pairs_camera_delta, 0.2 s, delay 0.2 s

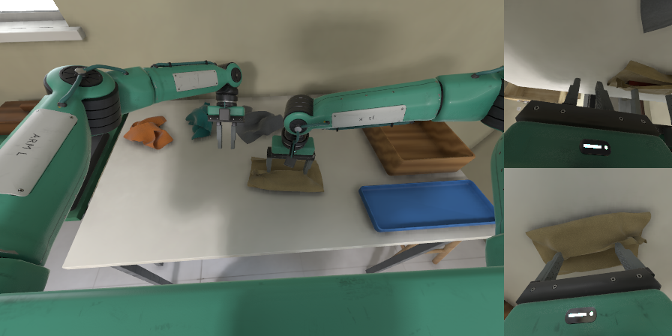R 110 2 656, -1 60 80, -100 -5 3, 103. L -83 -75 683, -4 97 23, 100 5 -4, 30. Head -3 53. Camera 570, 0 -60 -80

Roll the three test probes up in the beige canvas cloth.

R: position x=-1 y=-4 z=-10 rotation rx=+0.1 ry=+0.1 rz=+0.0 | L: position x=+0 y=+0 z=-1 rotation rx=+0.1 ry=+0.0 rz=+0.0
